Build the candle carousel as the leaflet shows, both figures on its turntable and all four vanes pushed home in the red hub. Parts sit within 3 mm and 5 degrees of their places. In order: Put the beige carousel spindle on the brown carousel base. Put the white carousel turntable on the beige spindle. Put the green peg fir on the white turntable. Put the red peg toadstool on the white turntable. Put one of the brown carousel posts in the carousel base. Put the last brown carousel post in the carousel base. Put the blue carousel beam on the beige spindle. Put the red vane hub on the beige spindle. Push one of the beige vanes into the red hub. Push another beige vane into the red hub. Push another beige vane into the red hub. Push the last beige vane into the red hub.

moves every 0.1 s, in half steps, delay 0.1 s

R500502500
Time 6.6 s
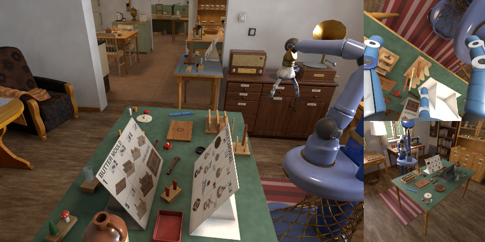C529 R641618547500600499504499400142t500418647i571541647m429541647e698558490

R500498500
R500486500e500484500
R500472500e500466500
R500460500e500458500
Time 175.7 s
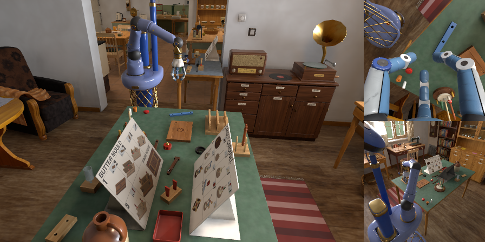C529 R494636655500600500516500401034t500475647i522513647m478512647e422547682

B500522500
B500525500
B499527500
B499529500
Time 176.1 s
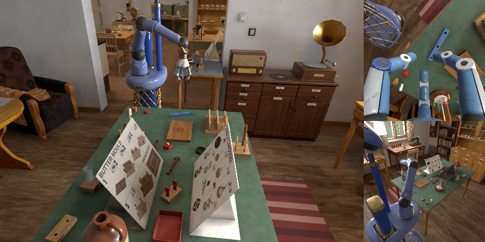C529 R504636654500600500516500401034t500475647i522513647m478512647e432547681

B500531500
B500533500
B500535500
B500537500
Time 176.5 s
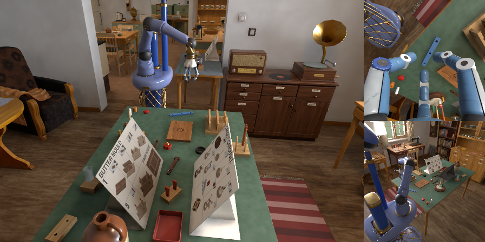C529 R517636652500600500516500401034t500475647i522513647m478512647e446547680

B500538500
B500540500
B499542500
B499543500
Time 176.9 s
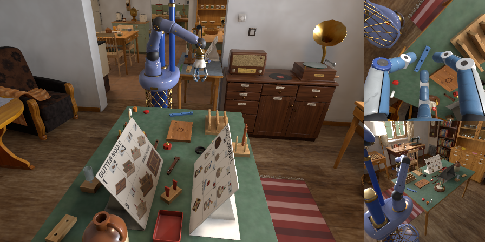C529 R534636651500600500516500401034t500475647i522513647m478512647e463547679

B500544500
B500546500
B500547499
B500547499
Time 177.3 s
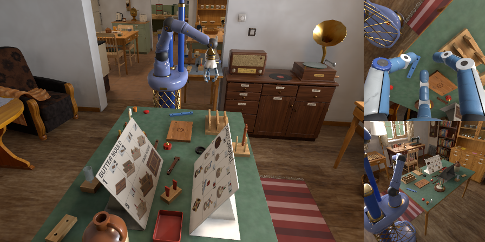C529 R554636649500600500516500401034t500475647i522513647m478512647e482547677

B500548500
B499549500
B499550500
B500551500
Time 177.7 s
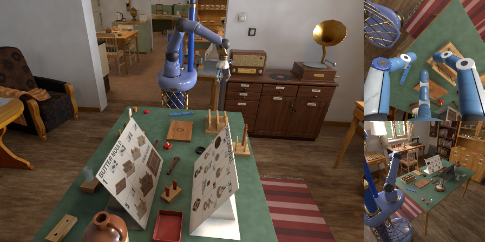C529 R575636647500600500516500401034t500475647i522513647m478512647e503547675

B500551500
B500551500
B500551500
B499551500
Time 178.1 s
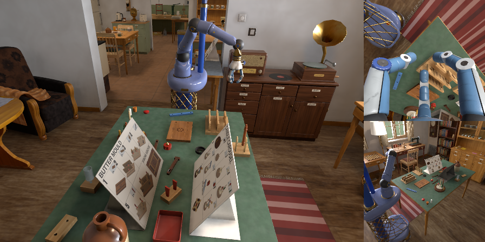C529 R597636645500600500516500401034t500475647i522513647m478512647e526547673

B499551500
B500551500
B500550500
B500550500
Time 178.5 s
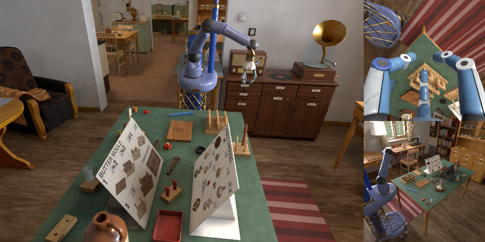C529 R620636643500600500516500401034t500475647i522513647m478512647e549547671

B499550500
B499549500
B500547500
B500546500
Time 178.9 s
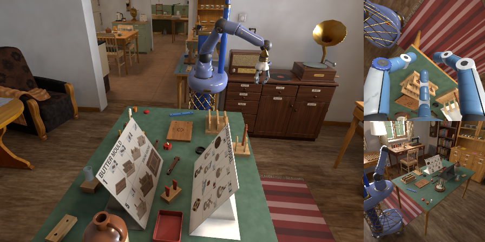C529 R642636641500600500516500401034t500475647i522513647m478512647e571547669

B500546500
B500545500
B500543500
B499542500
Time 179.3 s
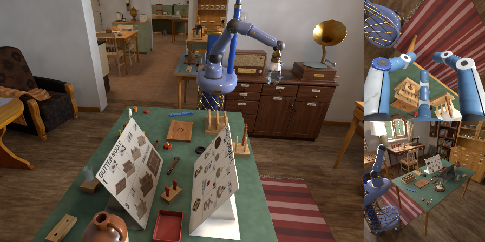C529 R662636639500600500516500401034t500475647i522513647m478512647e591547667

B499540500
B500538500
B500537500
B500535499
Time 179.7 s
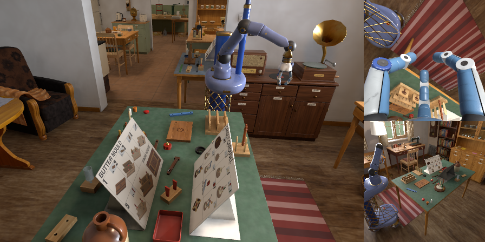C529 R680636638500600500516500401034t500475647i522513647m478512647e609547666

B500533500
B500531500
B500529500
B500527500
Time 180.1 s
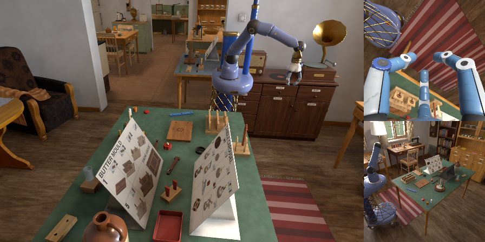C529 R695636636500600500515500401034t500475647i522513647m478512647e623547665

B500525500
B499523500
B499520500
B500518500
